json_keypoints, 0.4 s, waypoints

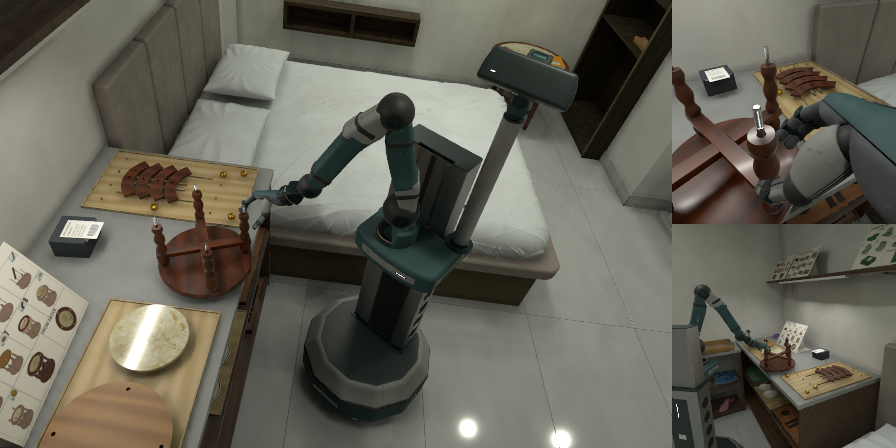R 360 -359 964, 66 -6 -74, -12 -99 -3, 51, tips 15 14 124, 24 79 125, 7 80 125. Base. Camera 1051 472 2048, -58 -41 -71, -66 74 11
{"arm": {"points": [280.3, -352.1, 1053.1, 364.3, -324.4, 964.7, 355.8, -394.3, 962.9], "thumb": [15.1, 13.9, 124.4], "index": [24.0, 79.2, 125.0], "middle": [7.0, 79.7, 125.1]}, "base": [0.0, 0.0, 0.000]}

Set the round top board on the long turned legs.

{"arm": {"points": [257.9, -344.4, 1184.5, 344.1, -321.3, 1096.9, 333.6, -390.9, 1096.5], "thumb": [15.0, 14.1, 124.4], "index": [24.0, 79.1, 125.0], "middle": [6.9, 79.8, 125.0]}}
